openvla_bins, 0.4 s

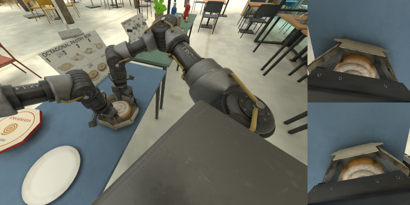R -187 -9 662, -4 70 72, 93 29 -23, 98. L -237 92 583, 4 54 84, -93 -29 23, 97. Base. Camera 1335, 0 -62 -78

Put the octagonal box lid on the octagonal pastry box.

128 122 120 128 128 128 226 128 122 121 128 128 128 224 128 128 128
